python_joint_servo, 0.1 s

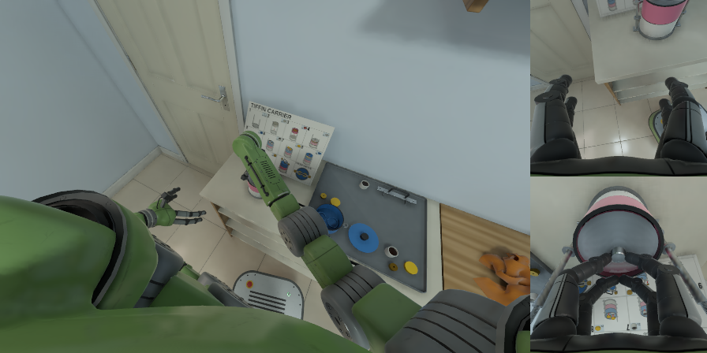R joints -41 21 45 34 21 -114 11, 557 127 114, 29 -13 -95, 41 91 0, 17, tips 18 -16 146, 18 17 146, -18 8 144, -18 -6 143. L joints 72 -50 64 92 94 -128 46, 330 376 133, 69 -24 -68, -44 -89 -12, 126, tips 18 74 147, 18 -74 147, -18 -74 147, -18 74 147. Torso joints 753. Base. Camera 102 17 768, 55 12 -83, 21 -98 0
right.servo_j([-0.723, 0.375, 0.793, 0.597, 0.359, -1.982, 0.197])
right.gripper.move(0.017)
right.move_thumb(0.018, -0.016, 0.146)
right.move_index(0.018, 0.017, 0.146)
right.move_middle(-0.018, 0.008, 0.144)
right.move_ring(-0.018, -0.006, 0.143)
left.servo_j([1.265, -0.873, 1.113, 1.609, 1.643, -2.235, 0.807])
left.gripper.move(0.126)
left.move_thumb(0.018, 0.074, 0.147)
left.move_index(0.018, -0.074, 0.147)
left.move_middle(-0.018, -0.074, 0.147)
left.move_ring(-0.018, 0.074, 0.147)
torso.move(0.753)
base.move(0.000, 0.000, 0.000)

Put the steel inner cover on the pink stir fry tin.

right.servo_j([-0.743, 0.350, 0.788, 0.621, 0.303, -1.957, 0.202])
right.gripper.move(0.002)
right.move_thumb(0.018, -0.009, 0.144)
right.move_index(0.019, 0.006, 0.142)
right.move_middle(-0.018, 0.006, 0.143)
right.move_ring(-0.018, -0.005, 0.142)
left.servo_j([1.266, -0.873, 1.113, 1.609, 1.644, -2.236, 0.807])
